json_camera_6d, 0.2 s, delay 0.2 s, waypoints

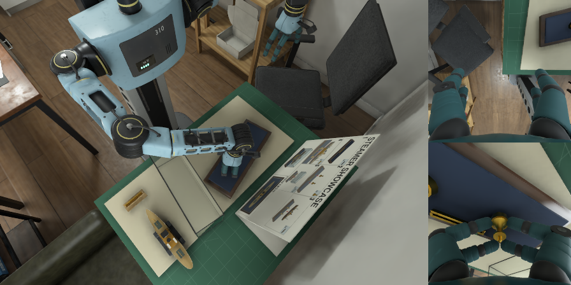R 51 82 889, -12 43 89, -6 90 -44, 18, tips 19 -17 109, 19 17 109, -19 9 104, -19 -9 105. L 242 -344 840, 0 44 90, -72 62 -30, 112, tips 19 66 131, 19 -66 131, -19 -66 131, -19 66 131. Base. Camera 1687, 0 -44 -90
{"right": {"position": [0.051, 0.082, 0.889], "rotation": [0.990, 0.113, 0.084, -0.064, 0.895, -0.441], "gripper": 0.018, "thumb": [0.019, -0.017, 0.109], "index": [0.019, 0.017, 0.109], "middle": [-0.019, 0.009, 0.104], "ring": [-0.019, -0.009, 0.105]}, "left": {"position": [0.242, -0.344, 0.840], "rotation": [0.692, 0.649, -0.318, -0.722, 0.621, -0.305], "gripper": 0.112, "thumb": [0.019, 0.066, 0.131], "index": [0.019, -0.066, 0.131], "middle": [-0.019, -0.066, 0.131], "ring": [-0.019, 0.066, 0.131]}, "base": [0.000, 0.000, 0.000]}

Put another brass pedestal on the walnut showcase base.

{"right": {"position": [0.061, 0.068, 0.896], "rotation": [0.494, 0.830, -0.259, -0.867, 0.447, -0.220], "gripper": 0.002, "thumb": [0.019, -0.011, 0.105], "index": [0.019, 0.006, 0.102], "middle": [-0.019, 0.009, 0.104], "ring": [-0.019, -0.008, 0.104]}, "left": {"position": [0.241, -0.344, 0.840], "rotation": [0.692, 0.648, -0.318, -0.722, 0.621, -0.304], "gripper": 0.112, "thumb": [0.019, 0.066, 0.131], "index": [0.019, -0.066, 0.131], "middle": [-0.019, -0.066, 0.131], "ring": [-0.019, 0.066, 0.131]}, "base": [0.000, 0.000, 0.000]}
